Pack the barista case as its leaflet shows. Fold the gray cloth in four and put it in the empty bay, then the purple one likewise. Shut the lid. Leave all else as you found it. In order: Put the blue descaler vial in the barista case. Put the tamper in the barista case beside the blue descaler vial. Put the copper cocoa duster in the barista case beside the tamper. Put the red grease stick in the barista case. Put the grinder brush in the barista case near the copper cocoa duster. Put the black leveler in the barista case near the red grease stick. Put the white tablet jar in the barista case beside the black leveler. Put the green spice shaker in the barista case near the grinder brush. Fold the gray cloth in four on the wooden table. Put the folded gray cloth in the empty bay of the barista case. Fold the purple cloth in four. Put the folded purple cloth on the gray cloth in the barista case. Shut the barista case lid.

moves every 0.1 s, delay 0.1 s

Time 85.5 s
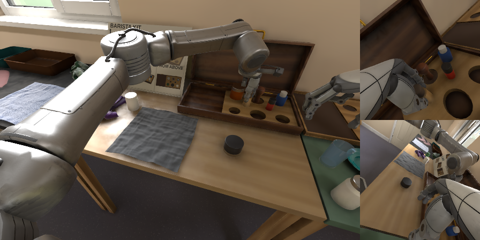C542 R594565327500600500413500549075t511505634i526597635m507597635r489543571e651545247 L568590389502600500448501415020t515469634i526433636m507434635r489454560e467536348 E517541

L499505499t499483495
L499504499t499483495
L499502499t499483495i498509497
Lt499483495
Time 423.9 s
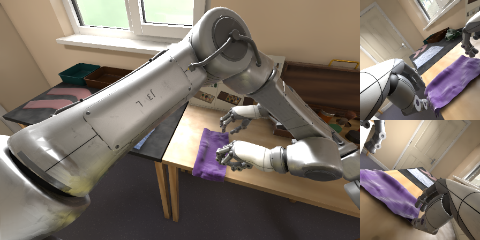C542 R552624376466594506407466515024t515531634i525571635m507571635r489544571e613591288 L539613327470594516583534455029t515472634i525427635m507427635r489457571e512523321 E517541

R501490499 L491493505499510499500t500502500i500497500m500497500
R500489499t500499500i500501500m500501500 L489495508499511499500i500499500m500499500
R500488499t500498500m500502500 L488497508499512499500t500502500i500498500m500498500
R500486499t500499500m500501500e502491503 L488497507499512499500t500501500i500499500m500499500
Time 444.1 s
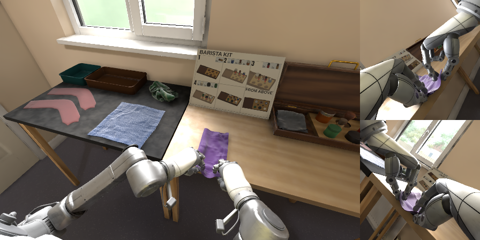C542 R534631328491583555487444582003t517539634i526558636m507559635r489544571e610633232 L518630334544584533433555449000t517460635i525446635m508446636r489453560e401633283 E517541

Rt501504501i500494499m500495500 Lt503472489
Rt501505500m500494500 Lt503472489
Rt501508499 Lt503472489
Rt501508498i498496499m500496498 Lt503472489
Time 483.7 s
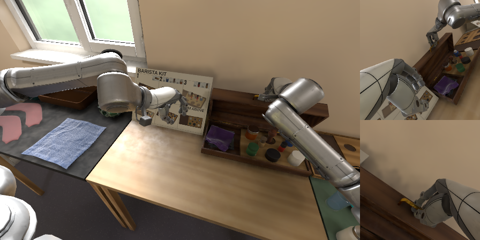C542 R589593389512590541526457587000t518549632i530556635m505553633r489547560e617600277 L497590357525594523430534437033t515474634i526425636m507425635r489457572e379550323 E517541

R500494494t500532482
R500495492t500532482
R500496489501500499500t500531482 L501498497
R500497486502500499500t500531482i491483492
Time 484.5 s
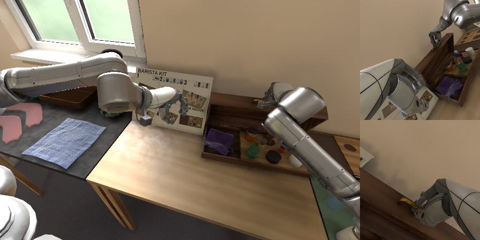C542 R588595383513589544525454585000t519550632i528556635m505553633r489547560e618604274 L497590357526594523430534437033t515474634i526425636m507425635r489457572e379550323 E517541

R497504481502500500500t500530483i493480490e503510487
R497506480502500500500t500530483i493478489e502511486
R496507480503500499500t500529484i494477489m497487492e501512485
R496509480503500499500t503530483e501513484
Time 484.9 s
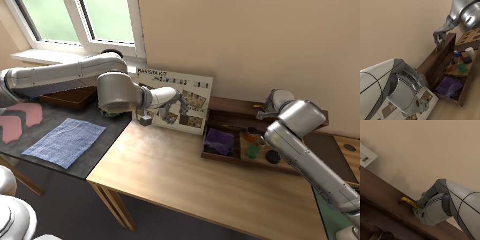C542 R586598376513587548525451583000t519551632i526557636m509553633r489547560e619608268 L497590358526594523430534437033t515474634i526425636m507425635r489457572e379550323 E517541

R496511480502500499500t503530483e500513483
R496512480502500499500t504530483e499514482
R495514481502500499500t503530483e499514482
R495515481502500500500t503530483e499514481
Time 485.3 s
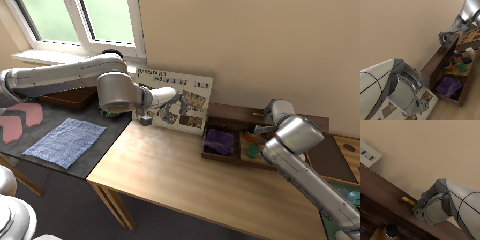C542 R584603369515584551524446581000t519551632i526558636m506552633r489547560e619614261 L497590358526594523430534437033t515474634i526425636m507425635r489457572e379550324 E517541

R495516482503500500500t503529483m499489493e498514480
R495517484503500499500t503529483i493476488m499491494e497514480
R495518484502500499500t503529483m499492495e496514480
R495519486502500499500t503529483m498490494e496513481
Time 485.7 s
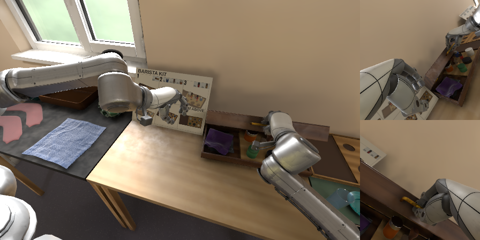C542 R582609363516582555523443579000t519552631i527557636m507550631r489547560e618620253 L497590358526594523430534437033t515474634i526425636m507425635r489457572e379551324 E517541

R495519487502500499500t503529483i492477489e495513481
R495520488502500499500t503530483e494512481
R495521490502500499500t503530483e494512481
R496522491502500499500t504530483e494511482
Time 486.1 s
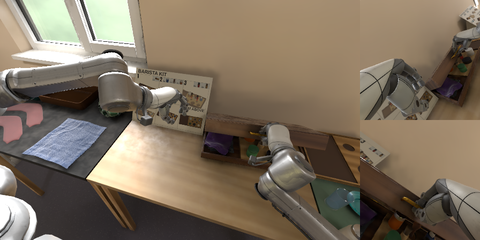C542 R581617357517579559522439576000t519551632i527556636m507548631r489547560e616625245 L497590358526594523430534437033t515474634i526425636m507425635r489457572e379551325 E517541

R496522492502500499500t504531483e494510483
R496522494502500499500t504531482e493509484
R497522495502500499500t504531482e493509486
R497522496t504531482e493508487
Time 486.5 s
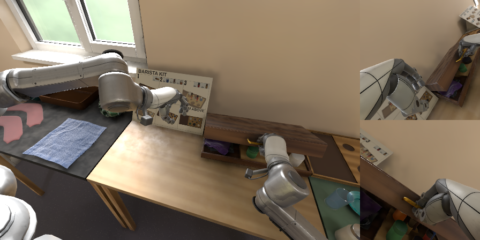C542 R580624354517576562521435573000t519551632i527555635m507548631r489547560e614630237 L497590359525594523430534437033t515474634i526425636m507425635r489457572e380551325 E517541

R497521498501500499500t504531482e492507489
R498519499502500499500t504531482e493506490
R498520499t504532482e493506492
R499518501501501500500t504532482e493506494
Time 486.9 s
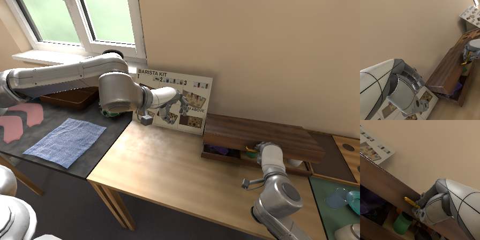C542 R579631351518574565520433571000t519551632i527555635m506547630r489547560e611632230 L497590359525594523430534437033t515474634i526425636m507425635r489457572e380551325 E517541

R499517501501501500500t504532482e493505495
R500516502501500499500t504532482i493481491e494504496
R500516503t504532482e495504497
R500514503501500500500t504532482e495503498
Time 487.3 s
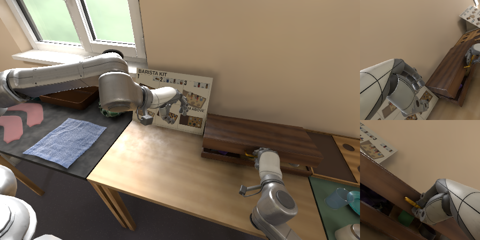C542 R578637350519572567520431569000t519551632i527554635m506547630r489547560e609634226 L497589359525594523430534437033t515474634i526425636m507425635r489457572e380551325 E517541

R500512503t504532481e495503499
R500510503t504532482e496502501
R501509503500501500500t504532482e496502502
R501507504t504532482e497502502
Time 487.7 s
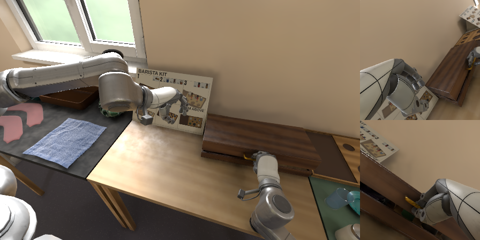C542 R578641349519571568520430568000t519551632i527554635m506547630r489547560e608636223 L497589359525594523430534437033t515474634i526425636m507425635r489457572e380551325 E517541

R501506504500500500500t504532482e497501503
R501505504500500500500t504532482e498501503
Rt504532482e498501504
Rt504532482
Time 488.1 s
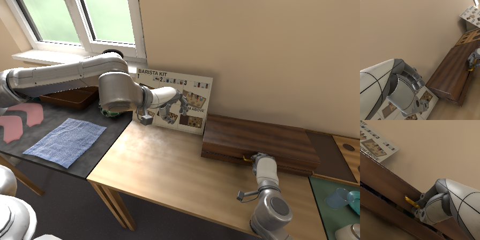C542 R578643349519571568520429568000t519551632i527554635m506547630r489547560e607636222 L497589359525594523430534437033t515474634i526425636m507425635r489457572e380551325 E517541

Rt504532482
Rt504532482
Rt504532482
Rt504532482
R502504505t502517492i496491496m499496497
R501502503t500499500i500499500m500499500
R501499501i500501500m500501500
R501497500
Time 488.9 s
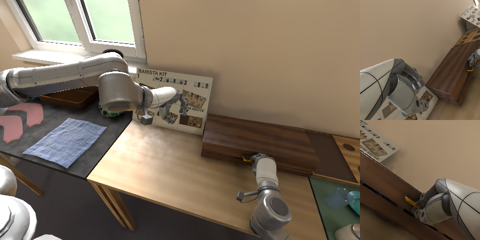C542 R578644349519571568520429568000t518549633i528554635m506547630r489547560e607636222 L497589359526594523430534437033t515474634i526425636m507425635r489457572e380551325 E517541

R501496498
R500495497t500501499i500502500m500502500
R500495497t499496500i501505500m501508502r500499503
R499495496t498490501i500508500m501513503r500498506
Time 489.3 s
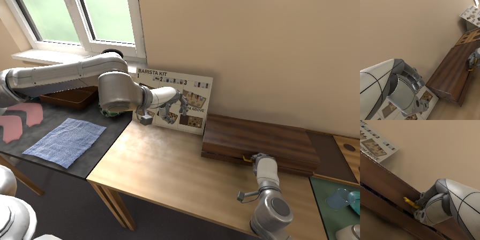C542 R578642348519571568520430568000t518549632i528556636m506548630r489547560e607636221 L497589358526594523430534437033t515474634i526425636m507425635r489457572e380550324 E517541

R499495495t498492502i498503500m501511504r500497507
R499495495t498490502i498504500m500512504r500498507
R499495495t499495501i498503500
R499495494t499493500i499506500m500509502r500500503
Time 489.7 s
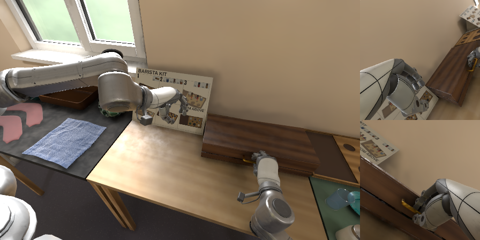C542 R577641347519571568520429568007t516537634i527562636m507560634r489544568e607636220 L497589358526594523430534437033t515474634i526425636m507425635r489457572e380550324 E517541

R499494493t499493499i500506500m500510501e504497499
R499492492t499494499i500505500m500506501
R498491492t500499500m500501500
R498491490t500503500m500499500
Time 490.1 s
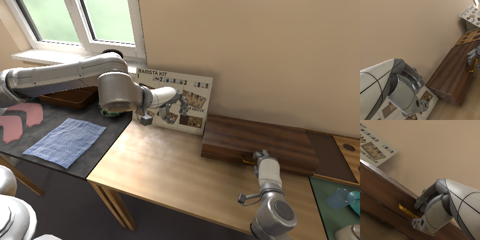C542 R577638344519571568520429568025t515528634i526569635m507571635r489544571e608636219 L497590358526594523430534437033t515474634i526425636m507425635r489457572e380551324 E517541

R498489490
R498489492
R499487495498500500500
R500484498496500501500
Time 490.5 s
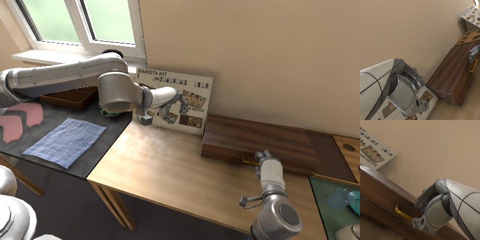C542 R576634341519571568520430568023t515531634i526570635m507570635r489544571e608635218 L497590358526594523430534437033t515474634i526425636m507425635r489457572e380551324 E517541

R501481501494500502500
R501480503493500502500e510493524
R501479504493500502500e510492526
R501480503493500502500e507492525
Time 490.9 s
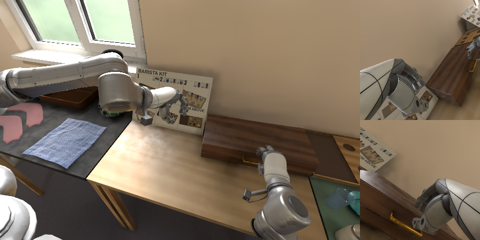C542 R576627341517577562521436573023t515531634i526570635m507570635r489544571e611633224 L497589358526594523430534437033t515474634i526425636m507425635r489457572e380551325 E517541

R501484502494500501500e505493521
R501489501496500501500e504495515
R501493500e502497509
hold
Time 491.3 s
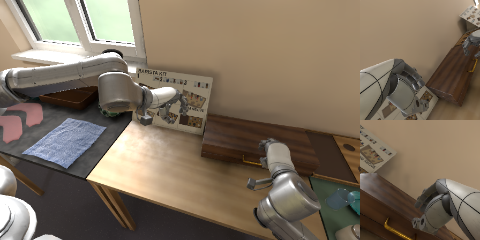C542 R576621342515582555523443579023t515531634i526570635m507570635r489544571e614630232 L497589358526594523430534437033t515474634i526425636m507425635r489457572e380550324 E517541

hold
R500499499
hold
hold
hold
R500500499
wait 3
R500498499499500500500t500499500i500501500m500501500 Lt500501500i500499500m500499500
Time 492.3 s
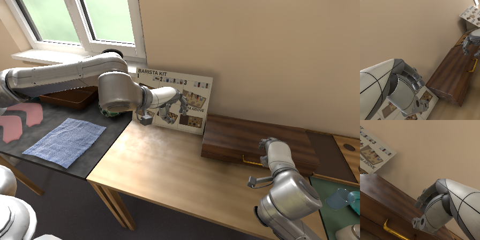C542 R576620342515582555523443579023t515531634i526570635m507570635r489544571e614630233 L497589358526594523430534437033t515474634i526425636m507425635r489457572e380550324 E517541

R500496499t500498500i500502500m500502500 L499499498i500498500m500498500
R501494498499500500500t499496500i500504500m500504500 L499499498500500501500t500503500i500497500m500497500
R501492498498499500500t500498500i500501500m500502500 L498499498t500502500i500499500m500499500
R501491498498499501500t499496500i500504500m500504500 L498499498t499504500i500496500m500496500
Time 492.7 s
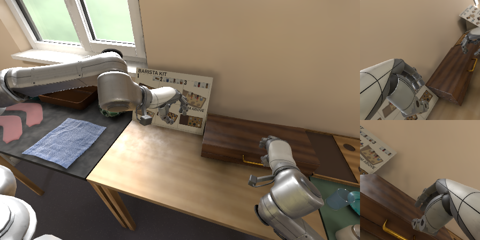C542 R576619342515583554523444580029t515528634i526573635m507573635r489544571e614630234 L497589358525594523430534437038t514476634i526422636m507422635r489457572e379550324 E517541

R501491497498499501500t500499500i500501500m500501500 L497499498t500502500i500499500m500499500
R501491497498499500500t499496500i500504500m500504500 L497499498t499504500i500496500m500496500
R501490497498499500500t500499500i500501500m500501500 L497499497499500501500t500501500i500499500m500499500
R501490498498499501500t499496500i500504500m500504500 L497499497t499504500i500496500m500496500
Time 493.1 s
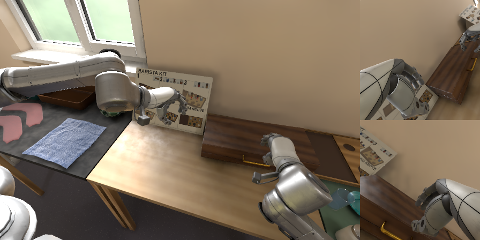C542 R577615342514585551522447582035t514525634i526576636m507576635r489544571e616628236 L495589358525594523430534437044t514479634i526419636m507419635r489457572e378549323 E517541

R501491498498499501500t500499500i500501500m500501500 L497499498t500501500i500499500m500499500
R501490497498499500500t499496500i500504500m500504500 L497499498t499504500i500496500m500496500
R501490497498499500500t500499500i500501500m500501500 L497499498t500501500i500499500m500499500
R501491498498499501500t499496500i500504500m500504500 L497499497t499504500i500496500m500496500
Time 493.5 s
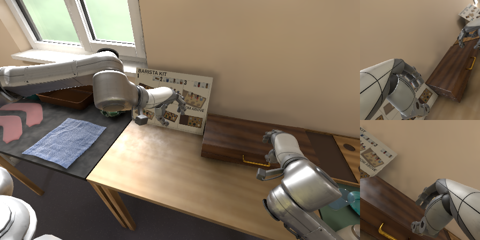C542 R577612341512586549521450584041t514522634i526579636m507580636r489544571e618626239 L494589357524595522430533437051t513482634i526416636m507416635r489457572e377548322 E517541

R501491498498499501500t500499500i500501500m500501500 L497499497500500501500t500501500i500499500m500499500
R501490497498499500500t499496500i500504500m500504500e506492508 L497499498t499504500i500496500m500496500
R501491497498499500500t500499500i500501500m500501500e507491508 L497499498t500501500i500499500m500499500
R501491498498499500500t499496500i500504500m500504500 L497499498499500500500t499504500i500496500m500496500
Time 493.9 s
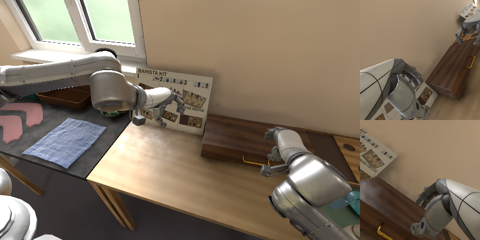C542 R577608340511588546520452586047t513519634i526583636m507583636r489544571e619623242 L493589357523595522429532437057t513485634i526413636m507412635r489457572e376548321 E517541

R500490498498499501500t500499500i500501500m500501500 L497498498t500501500i500499500m500499500
R500490497498499501500t499496500i500504500m500504500 L497498498t499504500i500496500m500496500
R501491497498499500500t500499500i500501500m500501500 L497499497500500501500t500502500i500499500m500499500
R501491497498499500500t499496500i500504500m500503500 L497499497t499504500i500496500m500496500
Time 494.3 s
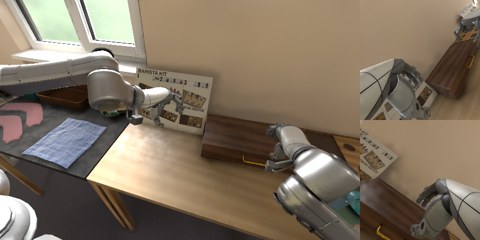C542 R577605339509589544519455587053t513516634i526586636m507586636r489544571e621621245 L491589356523595521429531436063t512488634i526410636m507409635r489457572e375547320 E517541

R501491498498499501500t500499500i500501500m500501500 L497499498t500502500i500499500m500499500
R501490498498499501500t499496500i500504500m500504500 L497499498499500500500t499504500i500496500m500496500
R501490498498499500500t500499500i500501500m500501500 L497499498t500502500i500498500m500498500
R501491497498499500500t499496500i500504500m500504500 L497499498500500501500t499505500i500495500m500495500
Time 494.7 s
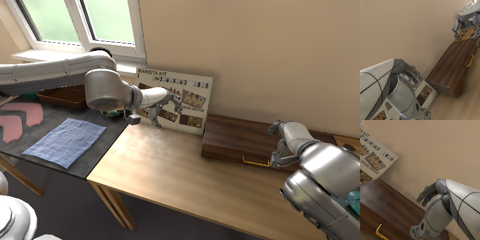C542 R578601339508591541518458589059t512513634i526589636m507589636r489544571e623618248 L490589356522595520429530436070t512492634i526406636m507406635r489457572e374546318 E517541

R501492497498499501500t500498500i500501500m500501500 L498499498500500501500t500502500i500498500m500498500
R501493498t499496500i500504500m500504500 L499499498t499505500i500495500m500495500
R501495498t499493500i500506500m500506500 Lt499507500i500493500m500493500
Rt499491500i500509500m500509500 Lt499509500i500490500m500490500
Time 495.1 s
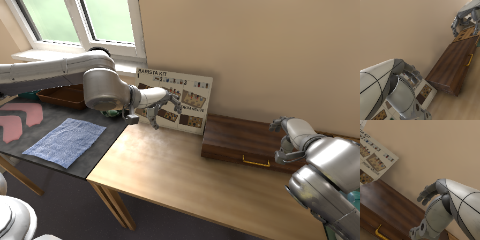C542 R578598338507592539517460590066t512510634i526592636m507592636r489544571e624616251 L489589355522596520429529436080t511497634i526401636m507401635r489457572e374545318 E517541

Rt498490500i500510500m500511500 Lt498510500i500490500m500490500
Rt498489500i500511500m500511500 Lt499508499i500492499m500491500
Rt498489499i499507500m500511499 Lt499505499
Rt499492499i499506500m500508500
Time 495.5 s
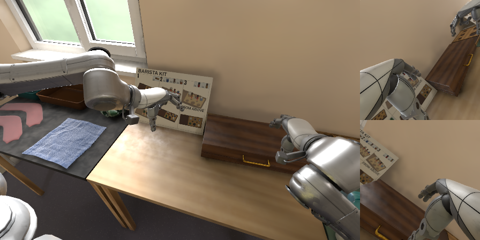C542 R578598338507592539517460590095t510495634i526606636m507606636r489544571e624616251 L489589355522596520429529436104t509509633i526389635m507389636r489457572e374545318 E517541

R500499499i500505499m500505500
hold
hold
hold
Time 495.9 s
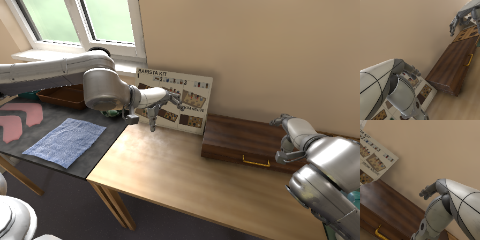C542 R578598338507592539517460590104t509490633i526612635m507613636r489544571e624616251 L489589355522596520429529436104t509510633i526388635m507387635r489457572e374545318 E517541

hold
hold
hold
hold
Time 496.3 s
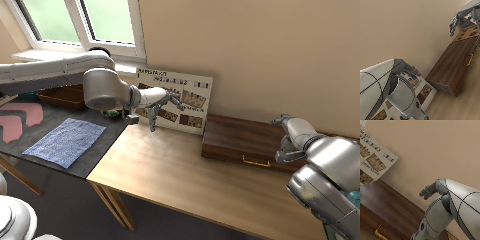C542 R578598338507592539517460590104t509490633i526612635m507613636r489544571e624616251 L489589355522596520429529436104t509510633i526388635m507387635r489457572e374545318 E517541

hold
hold
hold
hold
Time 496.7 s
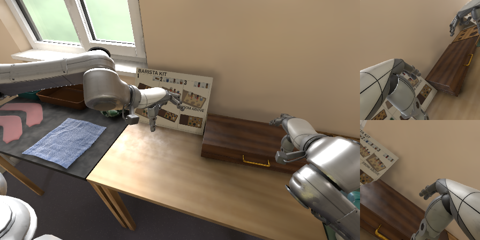C542 R578598338507592539517460590104t509490633i526612635m507613636r489544571e624616251 L489589355522596520429529436104t509510633i526388635m507387635r489457572e374545318 E517541

done
